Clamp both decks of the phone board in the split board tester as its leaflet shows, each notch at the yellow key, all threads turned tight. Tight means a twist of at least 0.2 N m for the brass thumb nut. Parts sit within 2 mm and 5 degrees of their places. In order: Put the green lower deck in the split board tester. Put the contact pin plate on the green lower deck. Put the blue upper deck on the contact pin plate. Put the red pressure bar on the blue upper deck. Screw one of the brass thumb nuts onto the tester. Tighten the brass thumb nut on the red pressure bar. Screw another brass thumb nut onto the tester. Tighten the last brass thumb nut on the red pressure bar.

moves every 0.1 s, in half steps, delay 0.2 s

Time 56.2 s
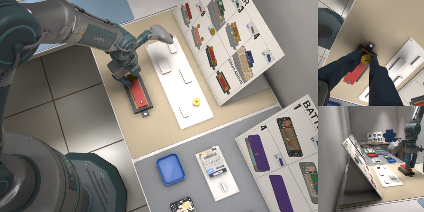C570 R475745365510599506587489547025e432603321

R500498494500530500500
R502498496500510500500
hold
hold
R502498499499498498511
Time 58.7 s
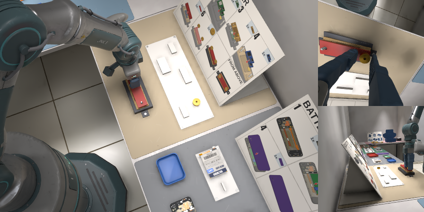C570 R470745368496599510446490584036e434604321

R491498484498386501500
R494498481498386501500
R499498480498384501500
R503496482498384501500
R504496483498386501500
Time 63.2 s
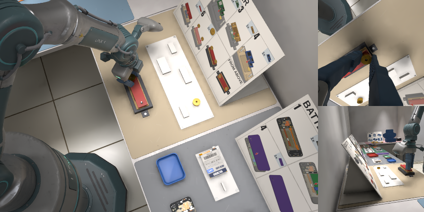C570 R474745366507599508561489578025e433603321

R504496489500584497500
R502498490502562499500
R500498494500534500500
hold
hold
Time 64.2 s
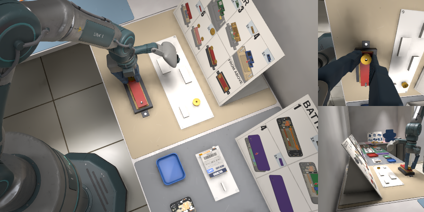C570 R476745364512599502599488512036e432604322

R499496498500490500500
R501496502500474500500
R502498506500448500500
R499498508500418500500
R494498511500398500500
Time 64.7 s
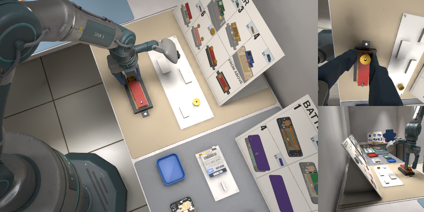C570 R476745365511599503594488531036e432604322

R489496509502390499500
R487496509501390502500
R485496505501390502500
R484498503501390502500
R483498499500388500500
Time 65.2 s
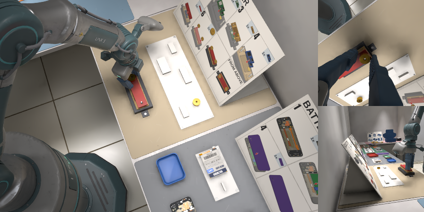C570 R474745368504599510528489595036e433603321

R483498496500386500500
R482498492498384501500
R485498489500384503500
R487498488500384503500
R490498485500386500500
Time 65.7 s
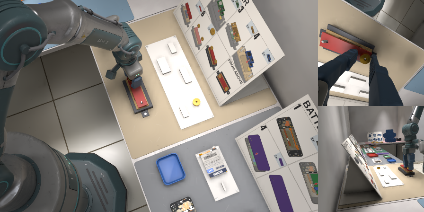C570 R470745367494600508431490572036e435604321

R493496482500386500500
R496496480498384501500
R499498480498384501500
R503498482498386501500
R507498483499386498500
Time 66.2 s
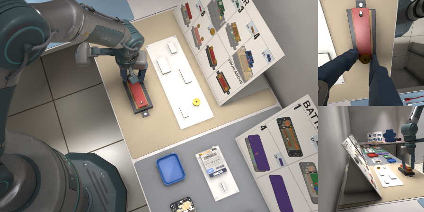C570 R468745363490600498403490476036e435605322

R510498484499386498500
R510498487499386498500
R513496491497386500500
R516496494499386498500
R517498496500386500500
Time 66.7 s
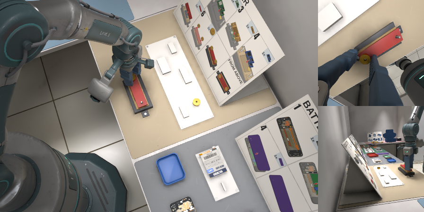C570 R471745360498599490473490404036e434605323

R516498500500384500500
R514496504499392498500
R507496505499416498500
R501496504500444497486
R501498502502474499500
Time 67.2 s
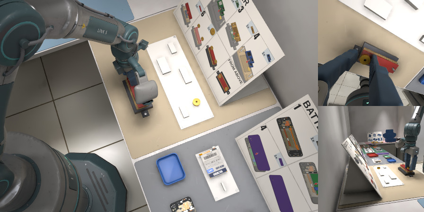C570 R475745361507599491563489423036e432605323

hold
R500498497
R499498496500510500500
R495498494500536500496
R492498494500568500500
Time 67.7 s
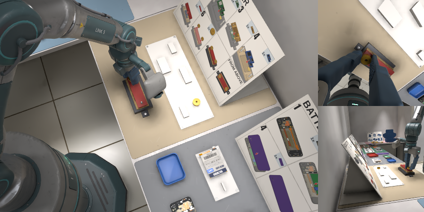C570 R475745362509599493570489430025e432604323

R488498492500598500500
R486498493500614500500
R485498497500620500500
R484498500501622502500
R485498505503622500500
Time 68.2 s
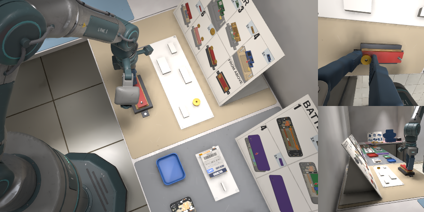C570 R472745361501599489492489401025e433606324

R488498508503622500500
R489498509501622502500
R492498512501622502500
R496498514502622499500
R499498514502622499500
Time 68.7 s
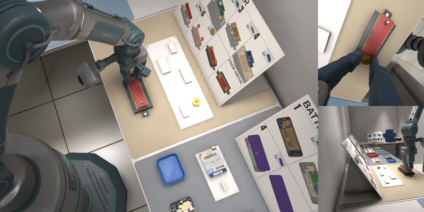C570 R469745363491599496407490464025e435606323

R502498514503622500500
R506498513503622500500
R509498513502622499500
R512498511502620499500
R514498507503620497500
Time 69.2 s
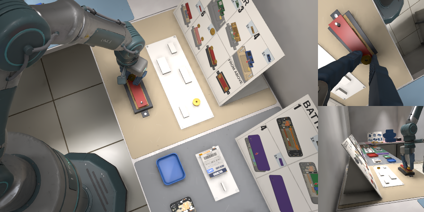C570 R470745366492599507427490568025e435605321

R517498504503620497500
R516498500502616499500
R516498497502612499500
R513498494500608497500
R512498492500606497500
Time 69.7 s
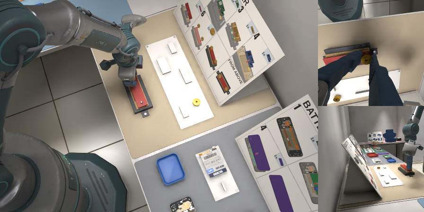C570 R473745367503599511525489596025e434604320

R511496491500606497500
R508496488500606497500
R505496488500596497500
R504498489502578499500
R503498492500552500500
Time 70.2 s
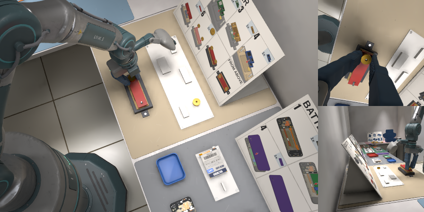C570 R475745365511599504593488536025e432603321

R502498496500524500500
hold
hold
R502498499499498498511
hold
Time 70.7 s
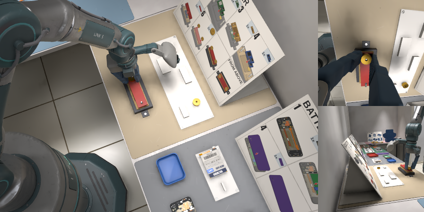C570 R476745364512599502599488512025e432603322

hold
hold
R497496497502498499500
R500496500500484500500
R503496503500464500500
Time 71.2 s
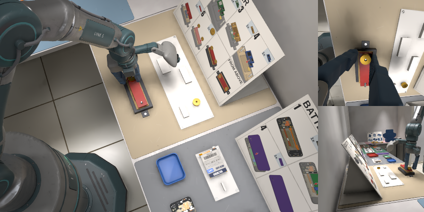C570 R476745364512599502598488513036e432603322

R504498507500434500500
R498498510501408502500
R491498511501394502500
R487496509500390500500
R485496507500390500500
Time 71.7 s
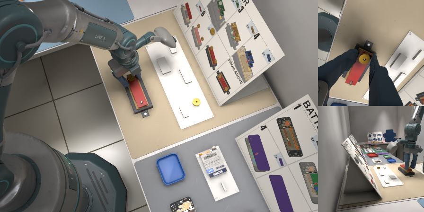C570 R476745367509599508571488569036e433604321

R485498505501390502500
R484498500501388502500
R482498497500384500500
R482496494500382500500
R484498490500380503500
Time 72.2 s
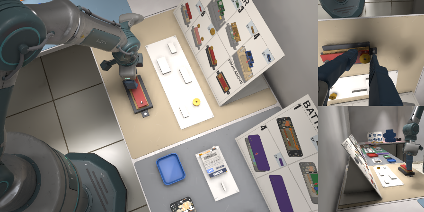C570 R472745368499599511478489597036e434604321

R485498486500378503500
R488498484498378501500
R490496482498380501500
R494498481498380501500
R499498480500380500500
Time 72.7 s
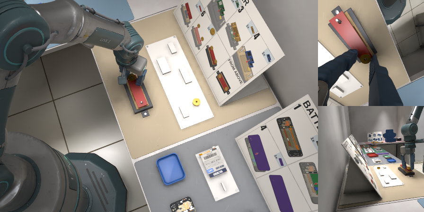C570 R468745365491600503403490524036e435605322

R503498482500380500500
R506496482497380500500
R510496484497380500500
R511498485499380498500
R514498488500380500500
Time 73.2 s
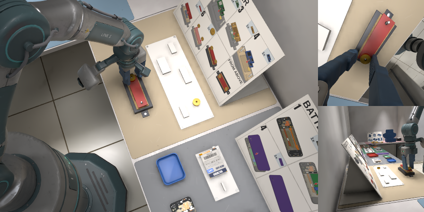C570 R470745361494599492435490425036e434606323

R515498493499390498500
R513496500499414498500
R507496502499444498480
R501496502500474500500
hold
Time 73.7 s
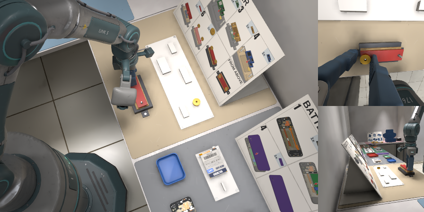C570 R473745360502599489515489402036e433605324

R500498497
hold
hold
R499498496500512500500
R495498497500536500500
R492498499500566500500
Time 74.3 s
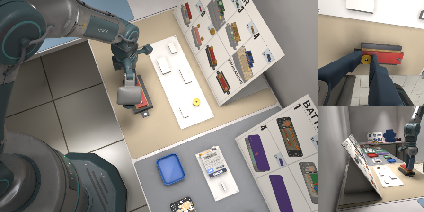C570 R473745361503599489518489402024e433605324

R489498499502592499500
R489498502502606499500
R488498505500612500500
R488498508501612502500
R492498509501612502500
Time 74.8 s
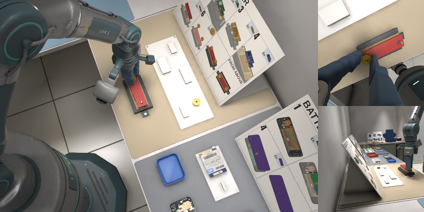C570 R470745361496599491448490415024e434606323

R494498511503612500500
R498498513503612500500
R499498514503612500500
R503498513502612499500
R505498512502612499500
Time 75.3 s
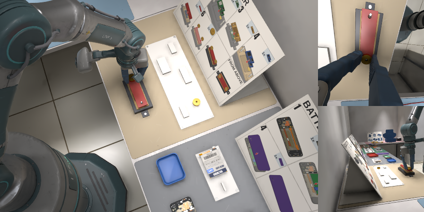C570 R469745364490599500401490501024e435606322

R508498512502612499500
R511498509503612497500
R512498505503612497500
R514498504502612499500
R514498498502612499500
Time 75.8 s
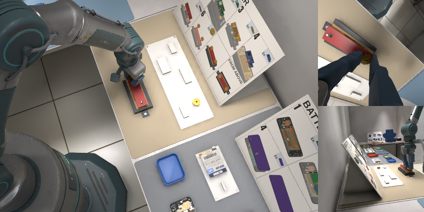C570 R471745367495599509450490586024e435604320

R515498495502612499500
R512498492502610499500
R511498491500608497500
R508498488500606497500
R505498488502602499500
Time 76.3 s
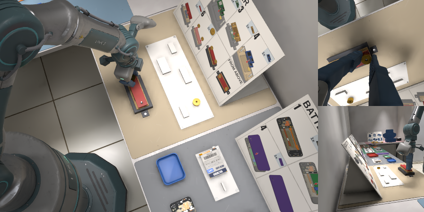C570 R474745367506599510546488588024e433603320

R504498489500584500500
R499500490500562500500
R498500494499532498500
hold
R497500497498502501500
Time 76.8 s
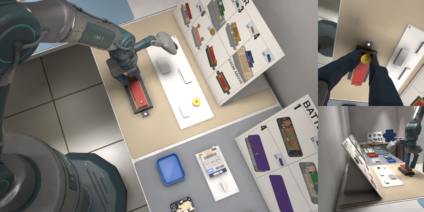C570 R476745365512599505593487535026e432603321

hold
hold
R498500494500514500500
R498500494500528500500
R496500493500532500500
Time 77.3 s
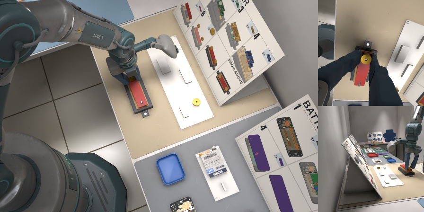C570 R476745365512599504594488532025e432603321

R498500494500526500500
R498500494498514501500
R497500497498504501500
hold
hold
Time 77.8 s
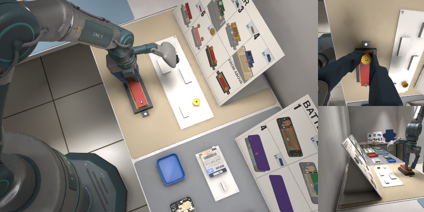C570 R476745364512599502599488511024e432603322

hold
R500500497500498500510
R503500497
hold
R503498497
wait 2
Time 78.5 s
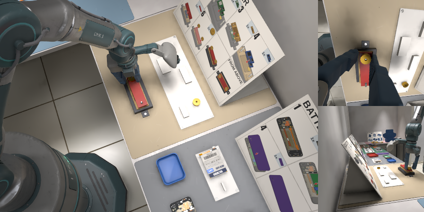C570 R476745364512599502599488511034e432604322

hold
R500480497500498500500
R505464496498488501497
R519460489494456502500
R534472481490420503500
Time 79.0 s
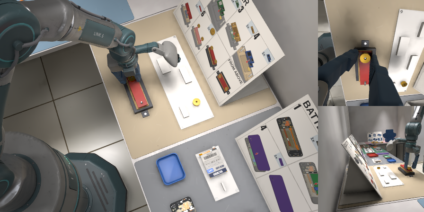C570 R477742364512599502598488515034e431602320

R544486478488400505500
R546496476488394505500
R546500476488390505500
R546500476491390505500
R546500476492390507500
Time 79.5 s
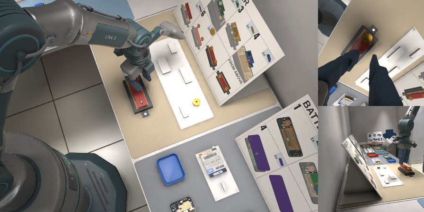C570 R487739359508600499552497585031e436603317

R547502475492390507500
R547502475492390507500
R546500476494390508500
R546500476495392510500
R546502476495392510500
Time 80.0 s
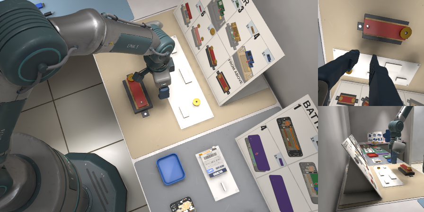C570 R500739353503600497456504590031e444607315

R546502476495390510500
R546500476496390511500
R547500478499390511500
R546502476499390511500
R546502476499392511500
